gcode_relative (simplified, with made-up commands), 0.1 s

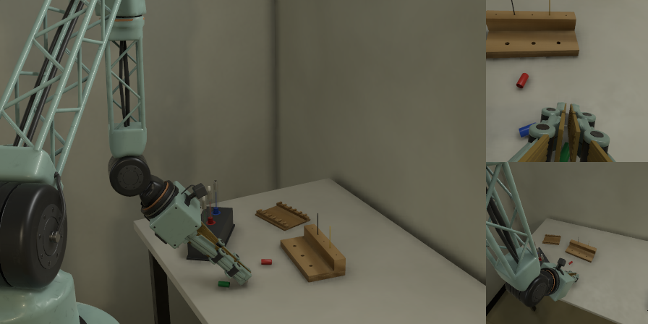R 405 -510 33, -23 -62 -75, -94 34 0, 5. Base. Camera -929 69 895, 84 -38 -38, -42 -91 -3

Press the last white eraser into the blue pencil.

G91 G1 X3.3 Y-1.0 Z3.9 A1.7 B-2.3 C-1.5 S0.0
